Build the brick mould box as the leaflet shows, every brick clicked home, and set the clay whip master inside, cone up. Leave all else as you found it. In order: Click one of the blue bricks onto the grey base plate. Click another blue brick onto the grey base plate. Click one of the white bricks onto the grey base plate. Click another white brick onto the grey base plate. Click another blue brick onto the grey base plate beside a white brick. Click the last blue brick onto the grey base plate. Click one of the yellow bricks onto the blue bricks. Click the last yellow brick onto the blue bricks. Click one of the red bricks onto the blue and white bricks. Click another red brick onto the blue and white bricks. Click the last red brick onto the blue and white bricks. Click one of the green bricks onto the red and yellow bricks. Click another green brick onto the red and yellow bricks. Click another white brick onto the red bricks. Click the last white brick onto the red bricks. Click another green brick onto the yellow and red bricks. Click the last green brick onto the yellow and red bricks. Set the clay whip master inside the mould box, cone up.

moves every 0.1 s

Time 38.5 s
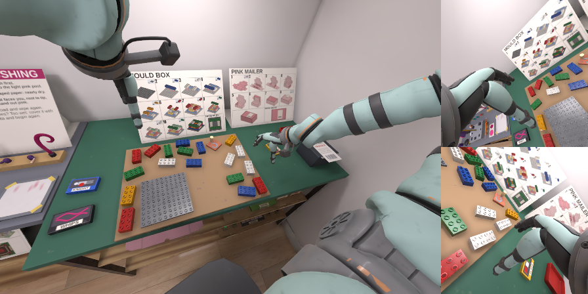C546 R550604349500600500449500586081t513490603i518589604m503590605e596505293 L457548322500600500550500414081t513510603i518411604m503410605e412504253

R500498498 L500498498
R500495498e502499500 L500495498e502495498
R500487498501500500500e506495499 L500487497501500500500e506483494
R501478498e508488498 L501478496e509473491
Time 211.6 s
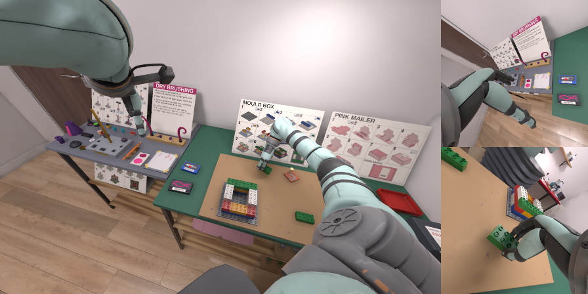C542 R558636371500600500435501424027t513519604i518558605m503559605e589584321 L452552331500600500551500414081t513510603i518411604m503410605e412502255

R483467467500492500500t501511498
R478469459499490501500e519489489
R476481455499488501500e513497490
R474493453499488500500e508503491
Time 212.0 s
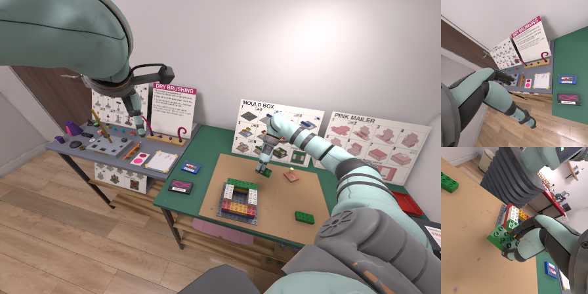C542 R549624355500600501446501416027t513518604i518558605m503559605e598580316 L452552331500600500551500414081t513510603i518411604m503410605e412502255

R473498452499488501500e505506492
R474498452499487501500e502508494
R474499452499487501500
R474499453499488501500
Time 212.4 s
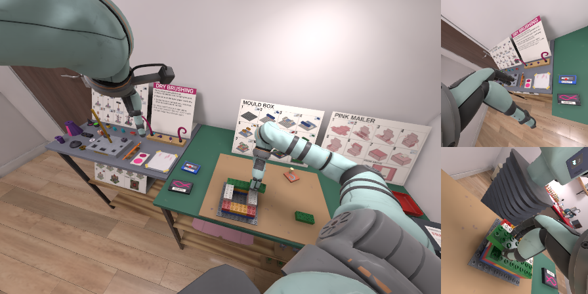C542 R537624334500600501463501407027t513518604i518558605m503559605e600583313 L452552331500600500551500414081t513510603i518411604m503410605e412502255

R477498458499490500500
R480498465499491500500
R486500475499493501500
R491502484499496501500
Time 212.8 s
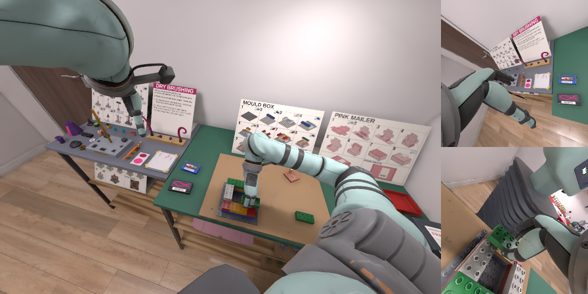C542 R529624320500600500476500403027t513518604i518558605m503559605e597586314 L452552331500600500551500414081t513510603i518411604m503410605e413502255

R495503492
R498503497
R500502498
R500501499
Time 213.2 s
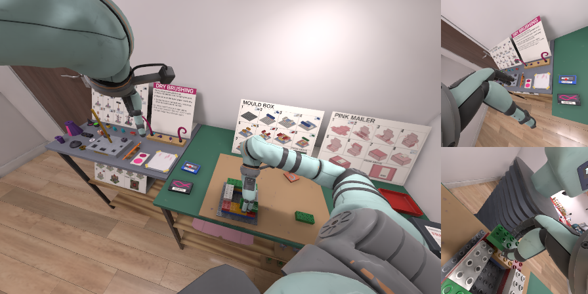C542 R528626318500600500478500403027t513518604i518558605m503559605e596587314 L452552331500600500551500414081t513510603i518411604m503410605e413502255

hold
hold
hold
R500504498e498508496
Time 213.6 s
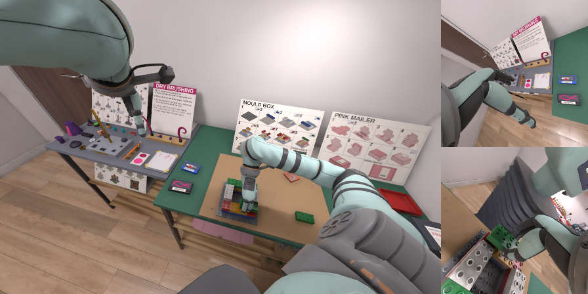C542 R528627318500600500478500403027t513518604i518558605m503559605e596588314 L452552331500600500551500414081t513510603i518411604m503410605e413502255

R501510499
R501510500501501500500
R500507500
R499505500
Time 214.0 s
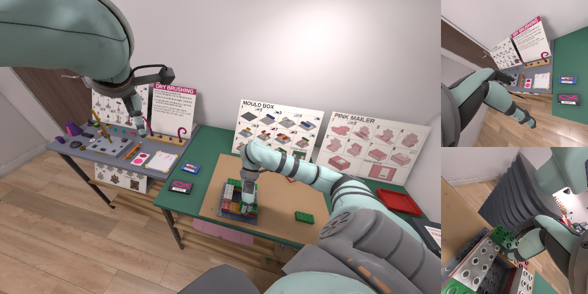C542 R528632319500600500477500403027t513518604i518558605m503559605e595592311 L452553331500600500551500414081t513510603i518411604m503410605e412502255

R500503499
R500502499
R500501499
R500500499
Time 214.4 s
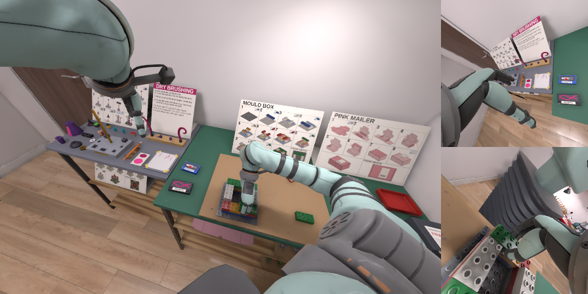C542 R528633319500600500477500403027t513519604i518558605m503559605e595593311 L452553331500600500551500414081t513510603i518411604m503410605e413502255

R500501499
hold
R500500499
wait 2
R500501499
R500502499t500508498i499494499m500498500
R500501499t500503500i500498500m500499500
R500500499t500499500i500501500m500501500
R500499499t500499500i500501500m500501500
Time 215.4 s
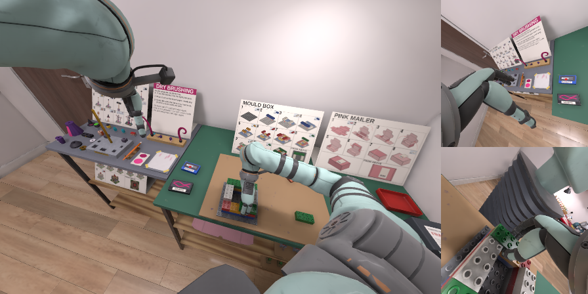C542 R528633319500600500477500403029t512518605i518559605m503559605e595593311 L452553331500600500551500414081t513510603i518411604m503410605e413502256

R500496499t500498500i500502500m500502500
R500489499t500498500i500502500m500503500
R500484496t500495500i500506500m500505500
R501488485
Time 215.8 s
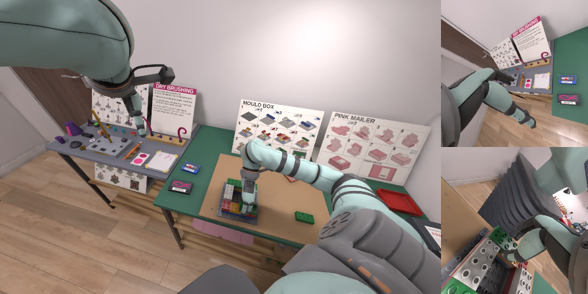C542 R528630318500600501477500403035t512515605i518562605m503563605e596590312 L452553331500600500551500414081t513510603i518411604m503410605e413502255

R503494476t500497500
R503498482
R501500492499500500500m500501500
R500502498
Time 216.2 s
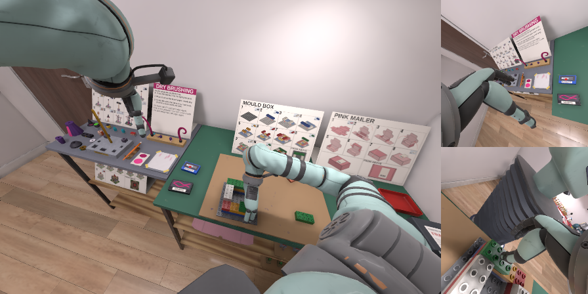C542 R529629312500600500477500403041t512512604i518566605m503566605e598590310 L452552331500600500551500414081t513510603i518411604m503410605e412502256

R499504500e498507498
R499507499e497509497
R500509498e498509496
R500513498
